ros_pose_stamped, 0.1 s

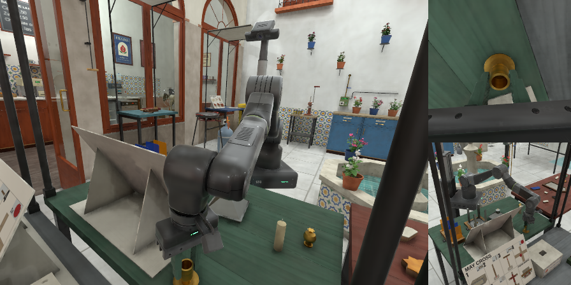R 674 -392 838, -6 -3 -100, 50 -87 0, 29. Camera 997 -379 1192, -96 10 -26, 9 99 4
pose: {position: {x: 0.6741, y: -0.3916, z: 0.8384}, orientation: {x: 0.965, y: 0.259, z: -0.035, w: 0.007}}
gripper: {position: 0.0286}

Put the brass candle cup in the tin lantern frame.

pose: {position: {x: 0.6740, y: -0.3911, z: 0.8451}, orientation: {x: 0.965, y: 0.259, z: -0.035, w: 0.008}}
gripper: {position: 0.0000}
